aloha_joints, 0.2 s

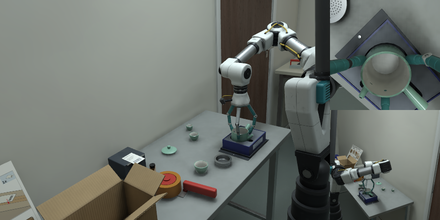R joints 118 29 -112 123 -79 71 -26, 355 -28 878, -1 0 -100, 41 -91 0, 71, tips 0 -40 198, 36 23 199, -36 21 199. Torso joints 270. Base. Camera -365 1023 1529, 71 -60 -38, -67 -74 -8
[2.061, 0.513, -1.948, 2.155, -1.372, 1.246, -0.454, 0.40, 0.000, -0.040, 0.198, 0.036, 0.023, 0.199, -0.036, 0.021, 0.199, 0.270, 0.000, 0.000, 0.000]

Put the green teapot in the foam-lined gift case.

[2.050, 0.511, -1.956, 2.156, -1.392, 1.238, -0.446, 0.32, 0.000, -0.015, 0.193, -0.001, 0.002, 0.188, 0.003, 0.002, 0.187, 0.271, 0.000, 0.000, 0.000]
